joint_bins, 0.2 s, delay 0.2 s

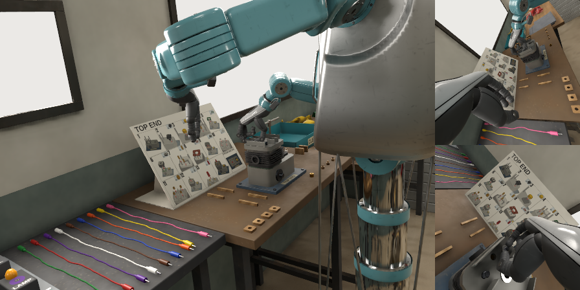R joints 17 11 -36 103 5 -75 24, 445 -75 151, 0 1 -100, 97 25 0, 4, tips 18 32 107, 19 60 108, 7 44 65. L joints 45 73 -55 118 86 -51 -19, 390 269 275, 0 0 -100, -57 82 0, 18, tips 15 -30 124, 21 -63 126, 4 -63 126. Torso joints 510. Base. Camera -250 957 498, 61 -74 -26, -79 -61 -10

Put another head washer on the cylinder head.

128 128 128 128 128 128 128 13 127 125 129 128 130 129 128 128 128 128 128 128 128 128 128 128 49 128 128 128 128 128 128 128 128 128 128 128 128 128
